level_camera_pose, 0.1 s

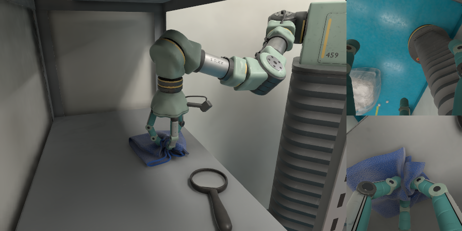R -12 286 581, -3 99 11, -66 6 -75, 14, tips 0 -12 146, 8 7 147, -19 12 145. L 564 124 475, 0 100 0, -90 0 44, 142, tips 0 82 147, 71 -41 147, -71 -41 147. Camera 1275, 0 34 94, 100 0 0
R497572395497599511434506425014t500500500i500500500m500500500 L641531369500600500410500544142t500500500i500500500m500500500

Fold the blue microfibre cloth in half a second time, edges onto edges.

R497575394497599511434506425000t500513493i483489489m513491493
